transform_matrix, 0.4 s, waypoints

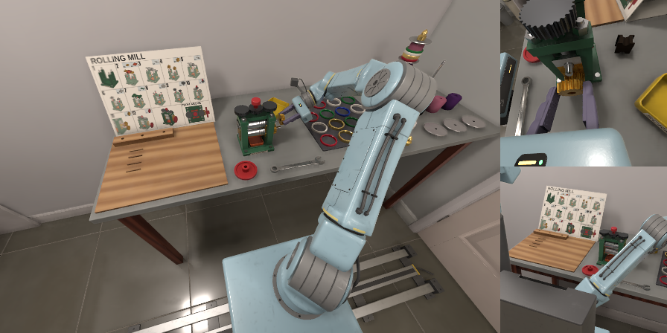R 584 -111 108, 3 87 -49, 100 0 7, 37. Base. Camera 14 166 557, 61 -16 -78, -25 -97 0
matrix: -0.063 0.997 0.032 0.584 0.494 0.003 0.870 -0.111 0.867 0.071 -0.493 0.108; gripper: 0.037
base: 0.000 0.000 0.000

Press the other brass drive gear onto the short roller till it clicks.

matrix: -0.062 0.998 0.032 0.585 0.496 0.003 0.869 -0.109 0.866 0.070 -0.494 0.108; gripper: 0.001
